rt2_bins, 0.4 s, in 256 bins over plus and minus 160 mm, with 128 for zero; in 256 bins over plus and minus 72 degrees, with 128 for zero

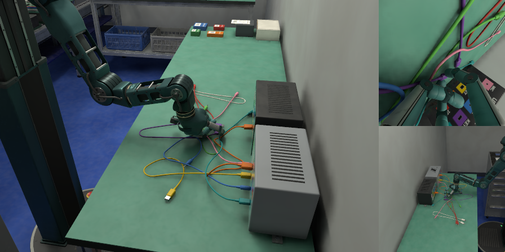R 584 8 858, 59 47 -65, 50 41 76, 26, tips 0 30 107, 14 8 153, -16 9 154. Base. Camera 660 -893 1488, -15 82 -56, 98 18 -1

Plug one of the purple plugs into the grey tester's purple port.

0 128 128 128 128 128 128 228 128 128 128 129 129 127 130 127 127 128 128 128
